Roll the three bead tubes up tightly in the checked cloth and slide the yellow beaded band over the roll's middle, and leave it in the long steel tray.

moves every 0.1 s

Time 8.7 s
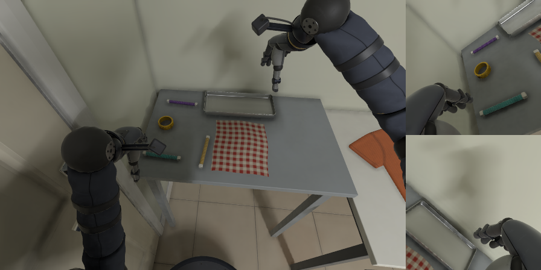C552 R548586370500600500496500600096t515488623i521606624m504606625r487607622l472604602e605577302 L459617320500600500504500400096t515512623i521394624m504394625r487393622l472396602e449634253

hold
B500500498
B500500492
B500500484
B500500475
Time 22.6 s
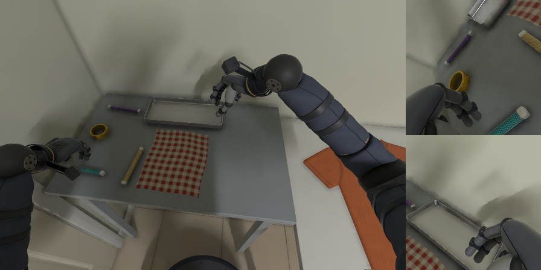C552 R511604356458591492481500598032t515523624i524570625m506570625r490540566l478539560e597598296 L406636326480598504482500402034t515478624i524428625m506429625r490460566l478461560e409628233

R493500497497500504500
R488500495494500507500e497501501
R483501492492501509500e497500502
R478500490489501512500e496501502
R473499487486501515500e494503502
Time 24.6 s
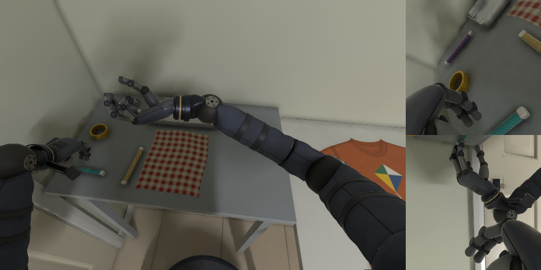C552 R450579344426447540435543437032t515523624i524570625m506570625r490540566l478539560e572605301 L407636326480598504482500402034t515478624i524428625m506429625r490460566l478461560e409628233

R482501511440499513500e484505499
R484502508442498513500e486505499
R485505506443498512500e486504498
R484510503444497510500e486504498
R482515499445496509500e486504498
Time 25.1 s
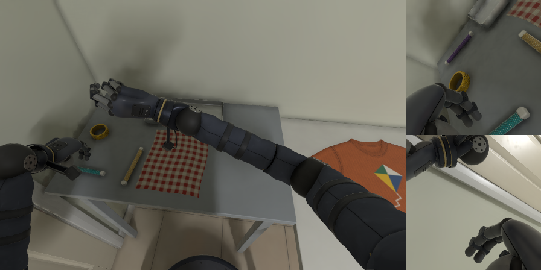C552 R441584349430499571438451438032t515523624i524570625m506570625r490540566l478539560e563607301 L406636326480598504482500402034t515478624i524428625m506429625r490460566l478461560e409628233

R481520497448497506500
R481525499454499500500
R481529501463502492500
R484533502470503486500e488482514
R488535499474503483500e488481514
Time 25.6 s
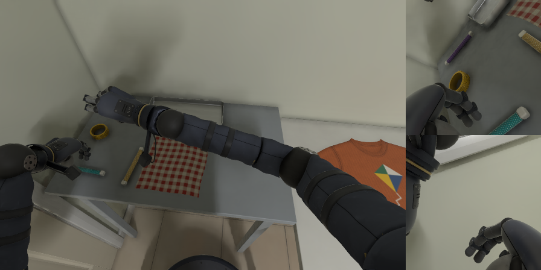C552 R431602348436556552430429489032t515523624i524570625m506570625r490540566l478539560e556603305 L407636326480598504482500402034t515478624i524428625m506429625r490460566l478461560e409628233

R494537495476503481500e490479514
R499535492478503480500e490478513
R503533490479502480500e491478512
R506529488481502481500e491479511
R509525488484502482500e492481509
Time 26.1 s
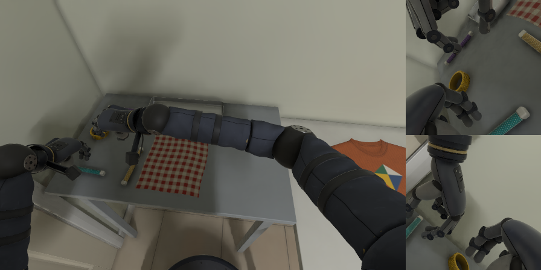C552 R433622342465590526409461516032t515523624i524570625m506570625r490540566l478539560e551592312 L407636326480598504482500402034t515478624i524428625m506429625r490460566l478461560e409628233

R512522488486502483500e493483508
R513519488487502484500e493484507
R512514488489501486500e493486506
R511511490490501488500e494486505
R511509491492501489500
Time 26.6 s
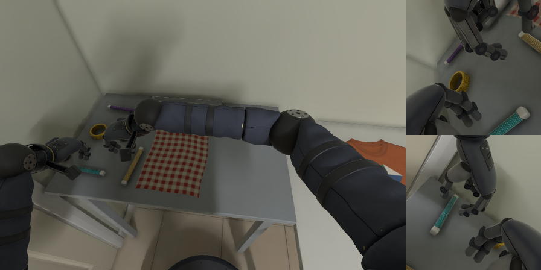C552 R441631335492600506403491524032t515523624i524570625m506570625r490540566l478539560e548583315 L407636326480598504482500402034t515478624i524428625m506429625r490460566l478461560e409628233

R509506493494500492500
R507504494496500494500
R504502497498501496500
R502501499499500498500
R501500500
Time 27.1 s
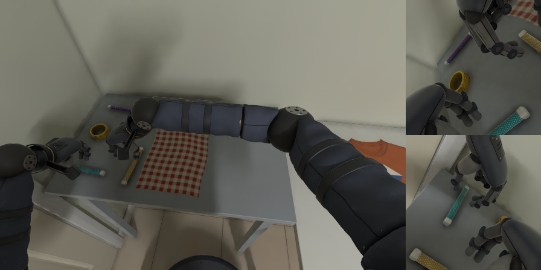C552 R444633332500600500403500524032t515523624i524570625m506570625r490540566l478539560e546582316 L407636326480598504482500402034t515478624i524428625m506429625r490460566l478461560e409628233

hold
hold
R500500500t500499500i500501501m500501500
R500504499 L502504500
R500508497i500501500 L504508500500501500500
R500511496500499501500 L505512501
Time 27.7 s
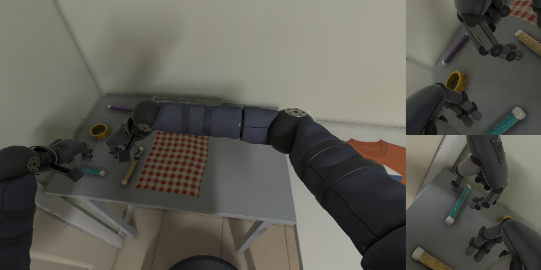C552 R444635332500600500403500524033t515523624i524571625m506571625r490540566l478539560e546583315 L408638326480598504481500402034t515478624i524428625m506429625r490460566l478461560e409628232

R500513495e501503499 L504514501
R501515496500499500500e500505498 L503512500
R500515497e499507497 L501508500
R500512498 L500505500
R500508499
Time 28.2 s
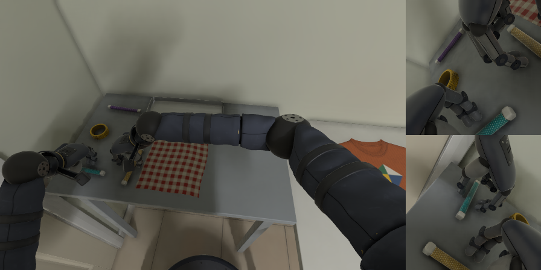C552 R444643330500600500403500523034t515523624i524571625m506571625r490540566l478539560e546586314 L408643327480598504481500402034t515478624i524428625m506429625r490460566l478461560e411629230

hold
hold
hold
R500501500 L500501500
R500504500 L500503500
R500505500 L500505500
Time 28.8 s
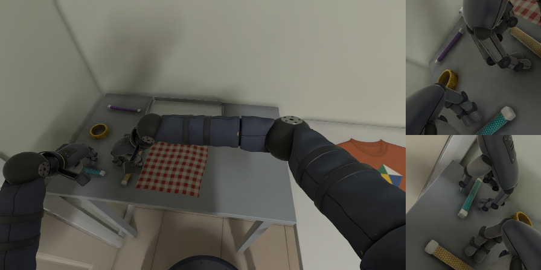C552 R444644330500600500403500523034t515523624i524571625m506571625r490540566l478539560e546587314 L408644327480598504481501402034t515478624i524429625m506429625r490460566l478461560e411629230

R500505500 L500506499
R500500500 L500500500
hold
L499500500
L500500499
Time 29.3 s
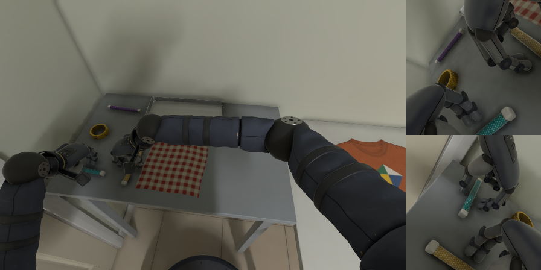C552 R444644330500600500403500523034t515522624i524571625m506571625r490540566l478539560e546587313 L408644327480598504481500402034t515478624i524428625m506429625r490460566l478461560e411629230

hold
hold
R500500501499499500500t500505500i500496500m500495500 L500501500t500495500i500505500m500505500
L500502500
R500500500500499500500t500505500i500496500m500495500 L500503499t500495500i500506500m500505500
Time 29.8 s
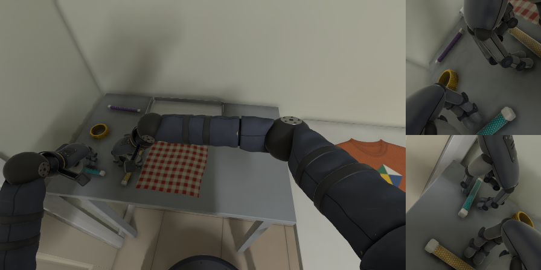C552 R444645330500600499402500522026t515526624i524568625m506567625r490540566l478539560e546587313 L408644327480598505481501402027t515474624i524431626m506433625r490460566l478461560e411629230

Rt500505500i500496500m500495500 Lt500496500i500506500m500505500
R500500500t500504500i500496500m500495500 Lt500496500i500507500m500505500
Rt500504500i500495500m500495500 Lt500496500i500507500m500505500
Rt499504500i500495500m500495500 Lt500496500i500508499m500505500
Rt499505500i500495500m500495500 Lt500496500i500509499m500505500
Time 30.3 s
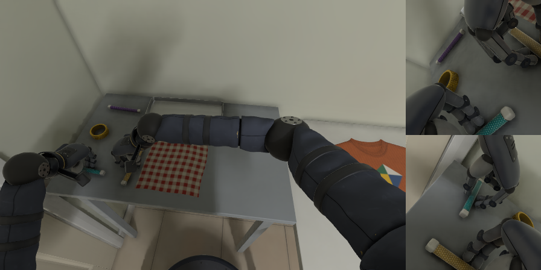C552 R444644330500600500402500521013t515532625i524561625m506559626r490540566l478539560e546587314 L408644327480598505481501402013t515468624i524438626m506441626r490460566l478461560e411629229

Rt500505500i500495500m500495500 Lt500496500i500508499m500505500
Rt500501500i500495500m500499500 Lt500495500i500506500m500505500
R500501500i500497500 Lt500498499i499502499m500501499
Rt500507498i499498499m500496498 Lt500493498i499503499m500503498r500500499l500500499
Rt501513496i499497498m500494497r500500497l501500498 Lt501488496i499506497m500505497r500500497l501500497
Rt501516495i499495498m500493497 Lt501486495i499507497m500506497
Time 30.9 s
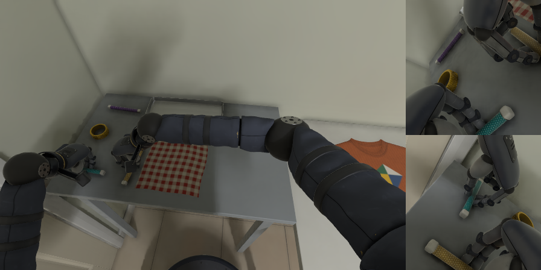C552 R444644330500600500402500521009t515533625i524558625m506557626r490540565l479539559e546587314 L408644327480598505481501402008t515466624i524442626m506443625r491460565l479461559e411629230

Rr500500497l501500497 Lt501487496r500500497l501499497
Rr500500497 Li498507498m499507497r500500497l501500497
R500498500m499493497r500500497l501500498 L500500500l500500498
R500487501r500500497l500500498 L500491500r500500497l500500498
R501476502 L500480501
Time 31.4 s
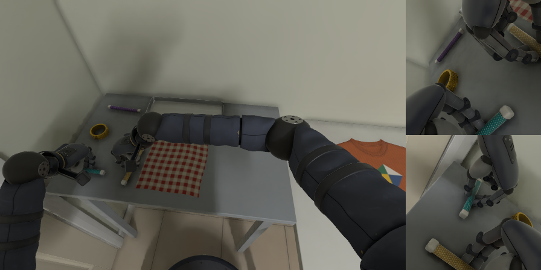C552 R444642330500600500402500521008t515534624i524558625m506558626r490540561l479539555e546586314 L409643326480598504481500402007t515466624i523443626m506444625r491460560l479460555e411629230

R506476503500505500500r500500497l500500498 L505474508504500499500m500506498r499500497l500499498
R511481504499510500500 L511476517508499499500
R512489505499514500500i498494498r500501498l500501498 L518484526511498498500
R510496505500517500500 L521493532513498498500r500499499l500499498
R509499505500518500500 L518498527512499498500
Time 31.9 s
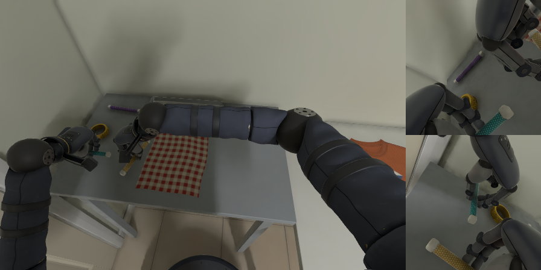C552 R449634333500600499409500541008t515534624i523558625m506558626r491541558l479540552e551583316 L415633338482597519483516403007t515466624i523443626m506444626r490460558l478459552e415630238

R511500506500518500500r499501499l500501499 L512498518509499498500
R512500506500518500500e506501500 L506499509t501487496r500499499
R513500506500518500500 L502500503502500500500
R513500506500518500500r500501499l500501499
R513500506500518499500 Lm500506497r500498499
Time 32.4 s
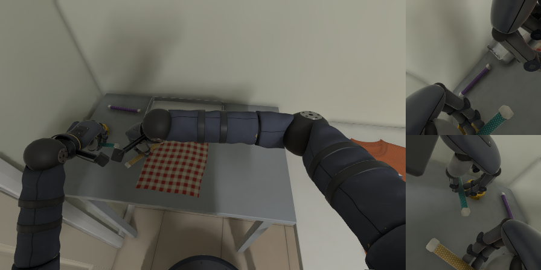C552 R455634336499600499428500569008t515534624i523558625m506557626r490542557l478542551e555585315 L419632343484595527485524404007t515466624i523443626m506444626r490459556l478459551e418632239

R512499506500518499500
R512500506500518500500
R513501506500518500500
R513500507500518499500
R513499506500518499500
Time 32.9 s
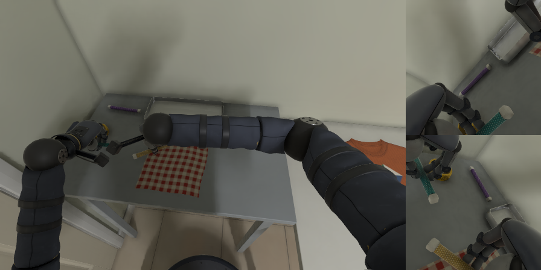C552 R462634340499600500456500590008t515534624i523558625m506557626r490542556l478542551e555588314 L419632343484595527484524404007t515466624i523443626m506444625r490457556l478459551e418632239

R513500506500518500500e498502499
R512500506500518500500e498500500
R513500506500518499500
R512500506500518499500
R511501505500518500500
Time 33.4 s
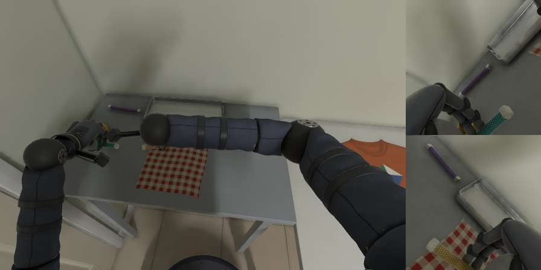C552 R469634343499600500490500599008t515534624i523558625m506557626r490542556l478542551e554589313 L419632343484595527484524404007t515466624i523443626m506444625r490457556l478459551e418632239

R509501505500518500500
R508504504500517499500
R509515504500513499500
R510525505500508500500
R507523504
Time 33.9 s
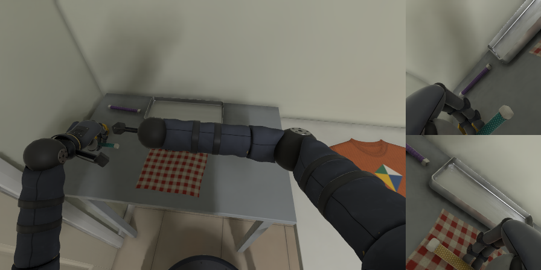C552 R475640346499600500517500599008t515534624i523558625m506557626r490542556l478542551e552594311 L419632343484595527484524404007t515466624i523443626m506444625r490457556l478459551e418632239

R503515501e501503498 L501499500
R500507500
Rt500513496r500501500
hold
R500500499
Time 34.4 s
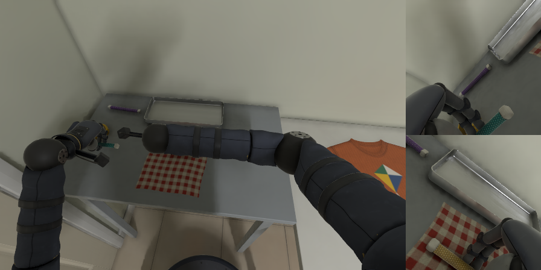C552 R475644346499600500517500599008t515534624i523558625m506557626r490543556l478542551e552595310 L419632343484595527484524404007t515466624i523443626m506444625r490457556l478459551e418632239

Rt500510497i500495498m500495498
Rt500503499i500498499m500498499
Rt500499500i500501500m500501500
Rt500498500i499503500m500502500
Rt500497500i500504500m500503500
